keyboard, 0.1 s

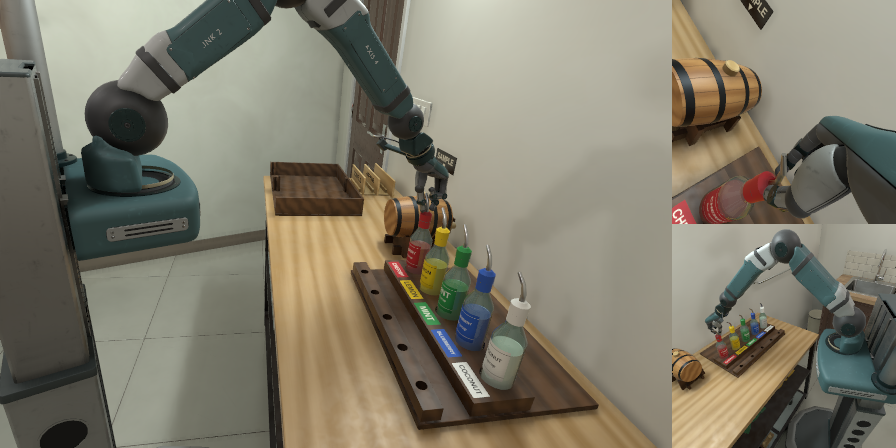R 256 321 905, 3 100 -6, 87 0 49, 5, tips 15 33 124, 15 61 125, 6 44 74. Base. Camera 540, 3 39 92, 100 -8 0

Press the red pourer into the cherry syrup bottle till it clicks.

> d1 f5 x2 thumb 0 3 -1 index 0 -1 -1
